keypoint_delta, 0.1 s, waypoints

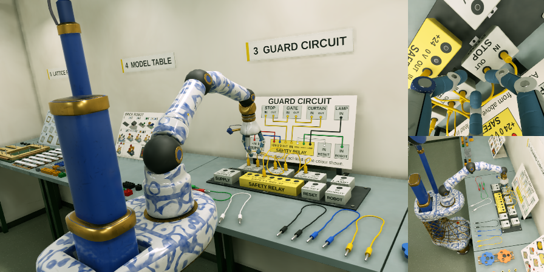R 167 450 1453, 4 100 9, 45 -9 89, 30, tips 0 -23 147, 20 12 147, -20 11 147. Base. Camera 1322, -3 24 97, 99 12 0

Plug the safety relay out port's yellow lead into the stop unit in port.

R527495431493499487499503494t500501500i501500500m499500500 B500500500
